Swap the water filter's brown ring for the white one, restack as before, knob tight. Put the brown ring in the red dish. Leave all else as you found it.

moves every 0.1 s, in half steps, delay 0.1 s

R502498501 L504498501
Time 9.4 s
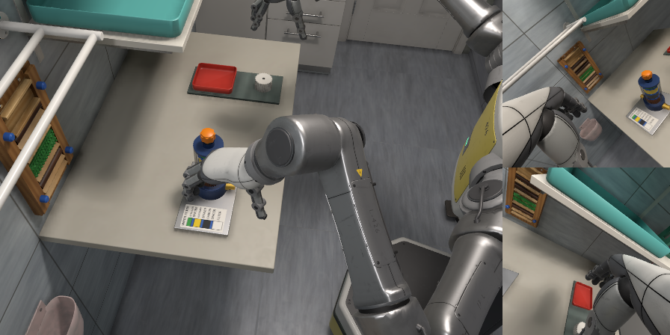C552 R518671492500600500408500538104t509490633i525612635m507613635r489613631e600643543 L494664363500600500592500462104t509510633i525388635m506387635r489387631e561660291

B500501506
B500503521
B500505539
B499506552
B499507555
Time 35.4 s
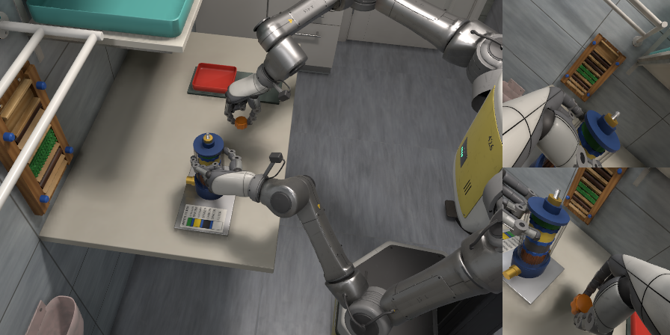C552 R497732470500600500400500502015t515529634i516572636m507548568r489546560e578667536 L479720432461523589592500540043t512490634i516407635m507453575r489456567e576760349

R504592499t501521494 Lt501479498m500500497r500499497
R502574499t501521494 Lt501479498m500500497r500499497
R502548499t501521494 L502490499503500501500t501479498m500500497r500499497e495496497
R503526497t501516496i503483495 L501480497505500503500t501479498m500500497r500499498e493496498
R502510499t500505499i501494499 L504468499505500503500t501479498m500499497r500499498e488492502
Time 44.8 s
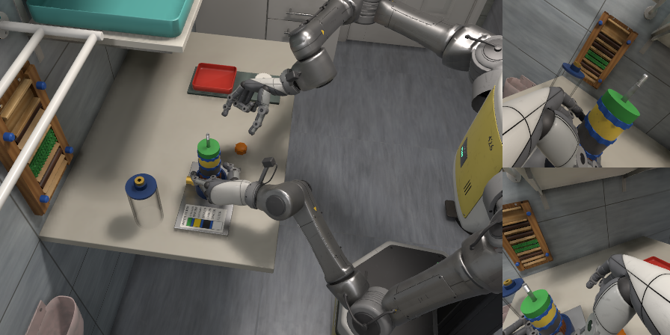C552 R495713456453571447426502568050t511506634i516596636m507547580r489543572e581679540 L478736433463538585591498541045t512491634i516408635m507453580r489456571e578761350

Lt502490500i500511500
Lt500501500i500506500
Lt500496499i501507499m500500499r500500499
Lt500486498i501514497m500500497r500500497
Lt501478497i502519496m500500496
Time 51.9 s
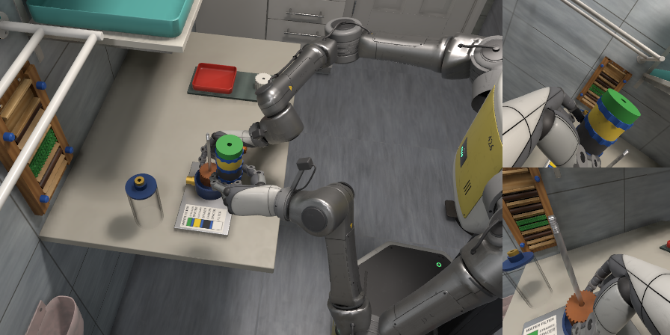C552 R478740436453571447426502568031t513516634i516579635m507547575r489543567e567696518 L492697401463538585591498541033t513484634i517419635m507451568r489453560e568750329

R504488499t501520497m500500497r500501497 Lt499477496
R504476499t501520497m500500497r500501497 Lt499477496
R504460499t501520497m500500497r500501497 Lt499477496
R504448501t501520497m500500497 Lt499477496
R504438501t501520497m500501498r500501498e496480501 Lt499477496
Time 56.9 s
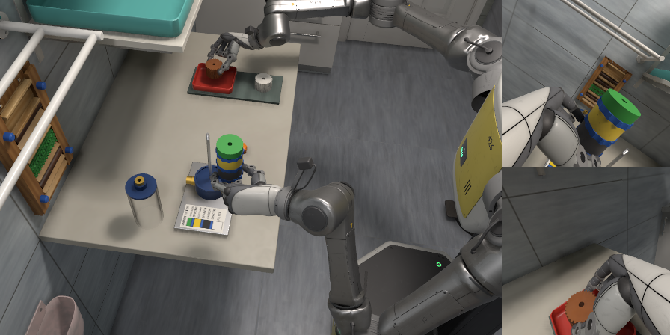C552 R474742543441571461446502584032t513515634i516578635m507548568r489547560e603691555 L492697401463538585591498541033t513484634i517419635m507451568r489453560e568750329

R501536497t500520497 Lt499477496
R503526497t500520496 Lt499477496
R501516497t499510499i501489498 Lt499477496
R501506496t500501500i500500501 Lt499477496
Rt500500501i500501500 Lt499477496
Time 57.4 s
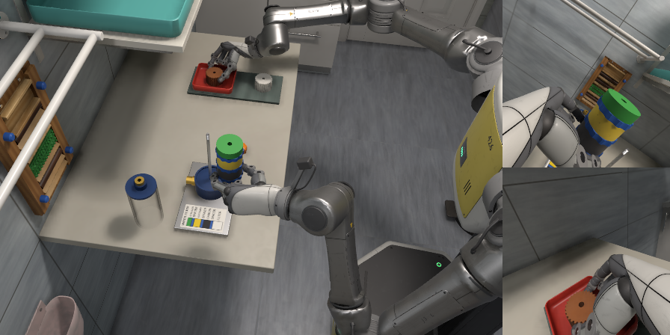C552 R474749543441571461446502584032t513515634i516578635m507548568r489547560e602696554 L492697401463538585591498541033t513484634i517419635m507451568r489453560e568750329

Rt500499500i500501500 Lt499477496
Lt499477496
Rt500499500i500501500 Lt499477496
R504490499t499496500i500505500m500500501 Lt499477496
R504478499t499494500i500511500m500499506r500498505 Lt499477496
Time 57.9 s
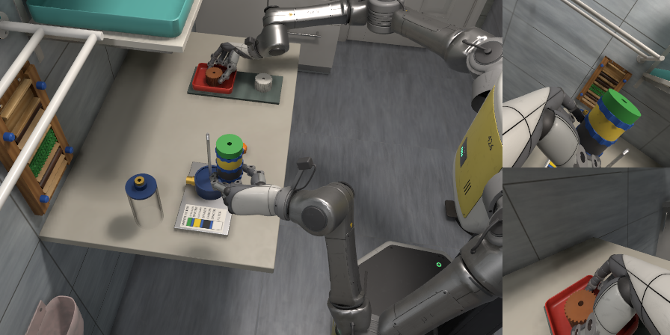C552 R474749543441571461446502584036t512512634i516581636m507548568r489547560e602696553 L492697401463538585591498541033t513484634i517419635m507451568r489453560e568750329

R508466498i500511500r500497507 Lt499477496
R520458498t500498500m500500507r500497507 Lt499477496
R544462499498500501500m500500506r500499506 Lt499477496
R572478496t500497500i500504500m500500506 Lt499477496
R591490497t500498500 Lt499477496
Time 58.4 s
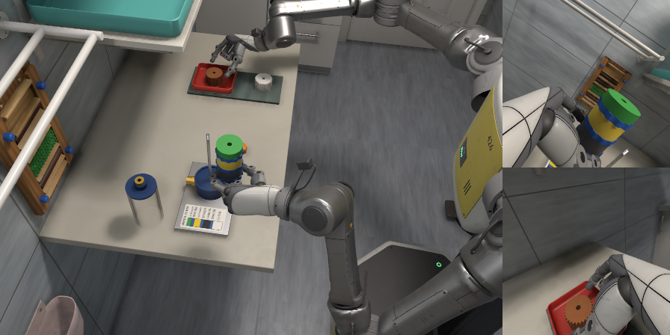C552 R480741543441570461446502584046t511507634i516592636m507547577r489543570e607691557 L492697401463538585591498541033t513484634i517419635m507451568r489453560e568750329

R599494496r500500501 Lt499477496
R599494496 Lt499477496
R601494496 Lt499477496
R599494496 Lt499477496
R596494497 Lt499477496
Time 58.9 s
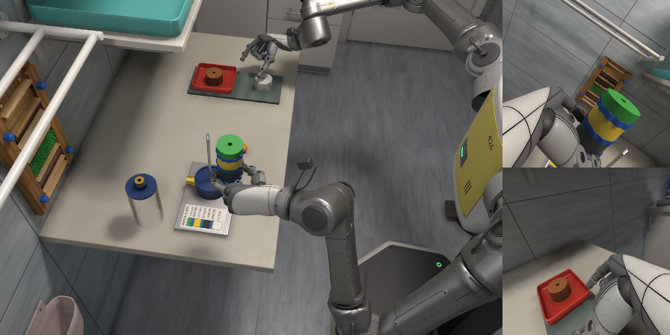C552 R506740542441570461446502584050t511506634i516596636m507547580r489543571e628685565 L492697401463538585591498541033t513484634i517419635m507451568r489453560e568750329

R579496496 Lt499477496
R556498497 Lt499477496
R530498497 Lt499476496
R513498496 Lt499476496
Lt499477496
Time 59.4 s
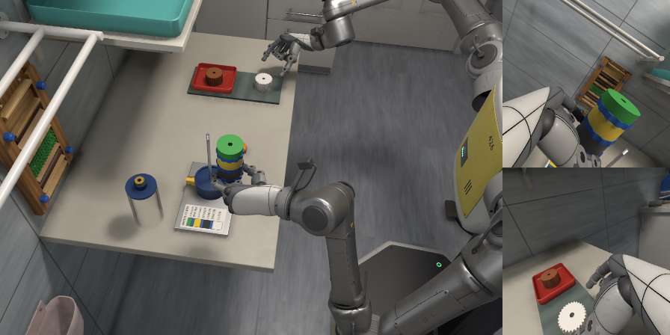C552 R520739542441570461446502584050t511506634i516596636m507547580r489543571e642677568 L492697401463538585591498541033t513484634i517419635m507451568r489453560e568750329

Lt499477496
Lt499476496
Lt499476496
Lt499476496
Lt499476496
R501496496 Lt499476496
Lt499476496
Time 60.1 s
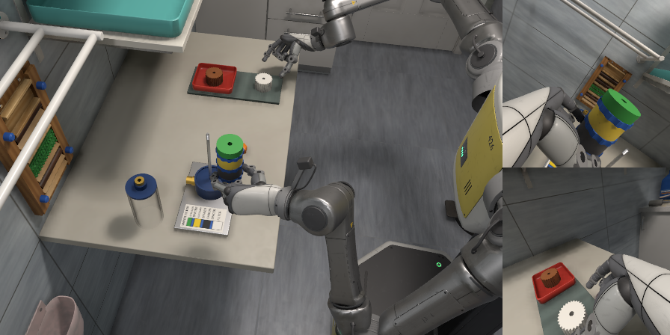C552 R521739542441570460446502584050t511506634i516596636m507547580r489543571e642677568 L492697401463538585591498541033t513484634i517419635m507451568r489453560e568750329

Lt499476496
Lt499476496
R501500497 Lt499476496
R497512497 Lt499476496
R491522492 Lt499476496
R486528490503502501500 Lt499476496
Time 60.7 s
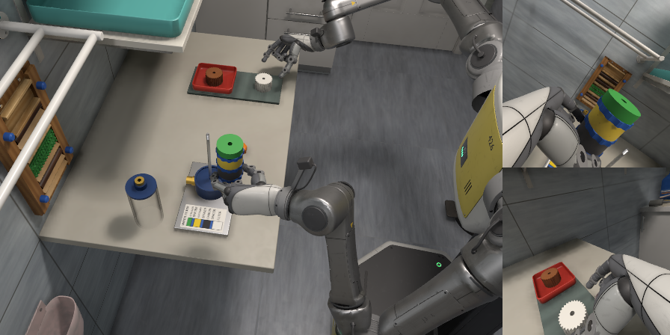C552 R520740542441570460446502584050t511506634i516596636m507547580r489543571e642678568 L492697401463538585591498541033t513484634i517419635m507451568r489453560e568750329

R484528488 Lt499476496
R484524488 Lt499476495
R485518486t500499500 Lt499476495
R486516488t501503500i500497500 Lt499476496
R488514489t501506500i500493500 Lt499477496
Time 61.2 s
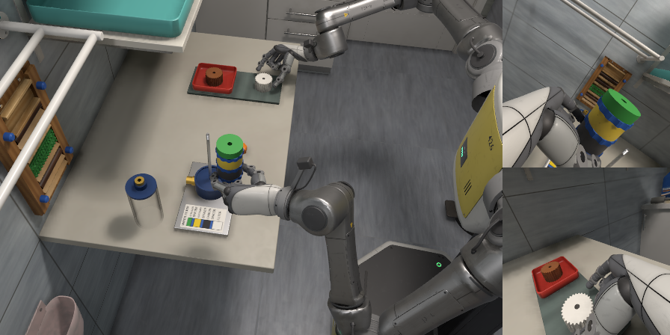C552 R516748539441571461447501585050t511506634i516596636m507547580r489543571e637686567 L492697401463538585591498541033t513484634i517419635m507451568r489453560e568750329

R493506492t502509500i500490500 Lt499477496
Rt502509500i500490500 Lt499477496
Rt502509500i500490500 Lt499477496
Rt502509500i500495500 Lt499477496
Rt501508500i500494500 Lt499477496
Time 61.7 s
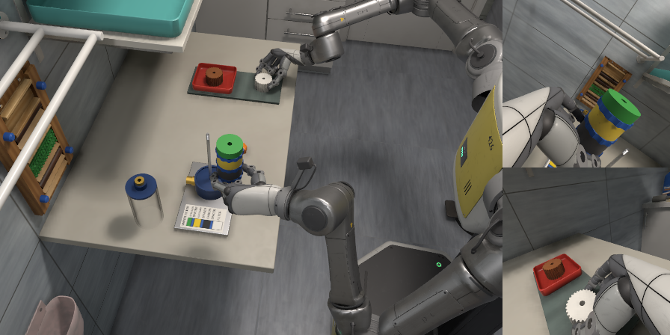C552 R514750538441571461447501585032t513516634i516583636m507547580r489543571e635688566 L492697401463538585591498541033t513484634i517419635m507451568r489453560e568750329

Rt500502499i501492498m500500499 Lt499477496
Rt500508498i502483496m500500496r500500497 Lt499477496
Rt500516497i502478495 Lt499477496
Rt501520497i502482496m500500497r500500497 Lt499477496
Rt502523496i502482496m500500497r500500497 Lt499477496
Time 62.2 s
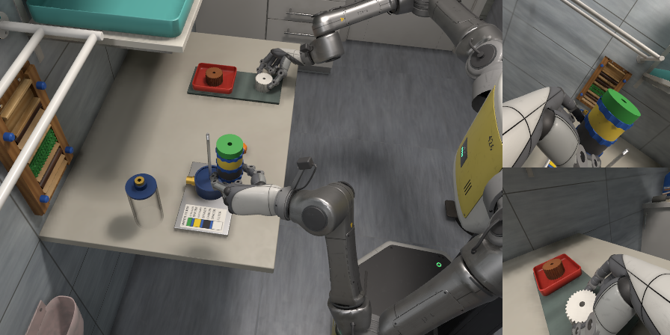C552 R514750538441571461447501585031t513516634i517578635m507547577r489543569e635688566 L492697401463538585591498541033t513484634i517419635m507451568r489453560e568750329

R501496497t502523496i502482496m500500497r500500497 Lt499477496
R501480497t502522496m500500497r500500497 Lt499477496
R501460496t501521496i502481496m500500497r500501497 Lt499477496
R497434484500498500500t501521497m500500497r500501497 Lt499477496
R492418467500496500500t501521496m500500497r500501497 Lt499477496
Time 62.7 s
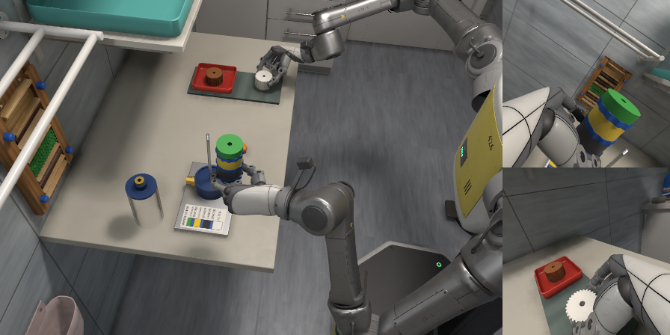C552 R514746538440570462447501585030t513517634i516579635m507547572r489544564e635686566 L492697401463538585591498541033t513484634i517419635m507451568r489453560e568750329

R481422441500494500500t501521496i502480495m500500497r500501498 Lt499477496
R474434416500492500500t501521496m500501498r500501498 Lt499477496
R468442405500490500500t501521496m500501498r500502499e436504484 Lt499477496
R468442403500490500500t501521496e431502482 Lt499477496
R468444405500490500500t501521496e428502478 Lt499477496
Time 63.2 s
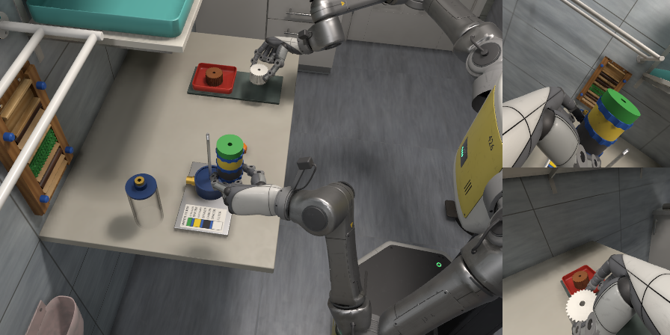C552 R508728521443571458442501581030t513517634i516579635m507548568r489546561e626682565 L492697401463538585591498541033t513484634i517419635m507451568r489453560e568750329

R468444403500490500500t501521496 Lt499477496
R468444403500492500500t501521496 Lt499477496
R468442405500492500500t501521496 Lt499477496
R470444405500490500500t501521496 Lt499477496
R470444405500490500500t501521496 Lt499477496
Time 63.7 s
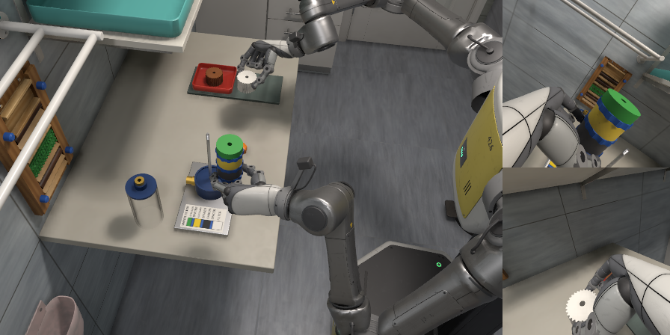C552 R499714496447571454436502577030t513517634i516579635m507548568r489547561e607682558 L492697401463538585591498541033t513484634i517419635m507451568r489453560e568750329

R468444405501492502500t501521496 Lt499477496
R468444403499492503500t501521496 Lt499477496
R470444403498490501500t501521496 Lt499477496
R468444405500490500500t501521496 Lt499477496
R468452403t501521496 Lt499477496
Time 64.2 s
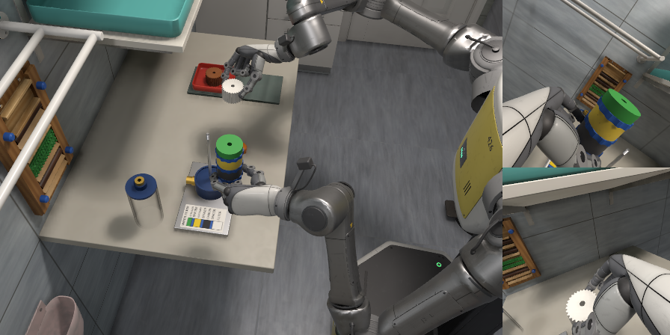C552 R490699470451571449429502571030t513517634i516579635m507548568r489547561e586679545 L492697401463538585591498541033t513484634i517419635m507451568r489453560e568750329

R468462399501496502500t501521496 Lt499477496
R467476395501496502500t501521496 Lt499477496
R468488399t501521496 Lt499477496
R474498416t501521496 Lt499477496
R481504441t501521496 Lt499477496
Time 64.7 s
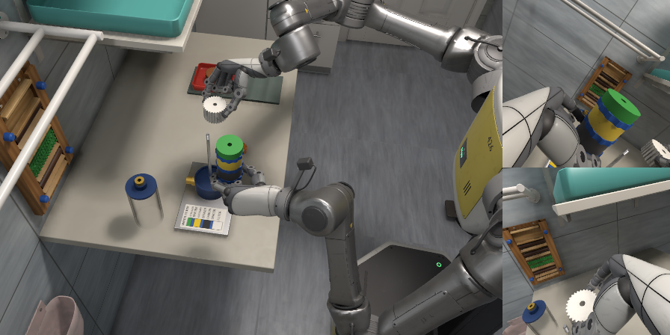C552 R481691443453571448426501568030t513517634i516579635m507548568r489547561e568674525 L492697401463538585591498541033t513484634i517419635m507451568r489453560e568750329

R493512471t501521496 Lt499477496
R500516492498500501500t500521496 Lt499477496
R503512501t500521496 Lt499477496
Rt500521496 Lt499477496
Rt500521496 Lt499477496
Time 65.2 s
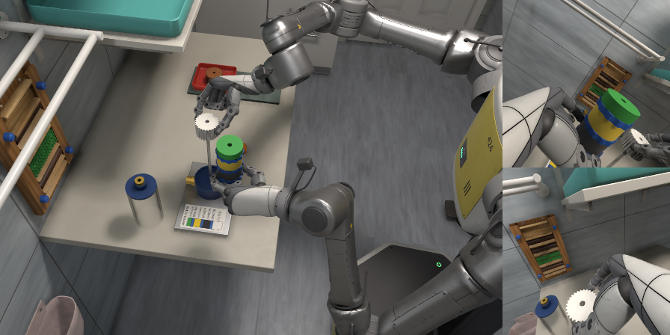C552 R478694435453571447426502568030t513517634i516579635m507548568r489547561e564675518 L492697401463538585591498541033t513484634i517419635m507451568r489453560e568750329

Rt500521496 Lt499477496
Rt500521496 Lt499477496
Rt500521496 Lt499477496
R503498503t500521496 Lt499477496
R504498505t500521496 Lt499477496
